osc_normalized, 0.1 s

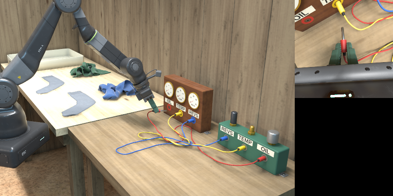R 609 287 936, 42 20 -89, 40 -92 -2, 12. Base. Camera 923 -1043 1474, -24 91 -34, 97 26 0

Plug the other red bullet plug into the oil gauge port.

[-0.024, 0.080, -0.020, 0.000, -0.014, 0.113, 1.00, 0.000, 0.000, 0.000]
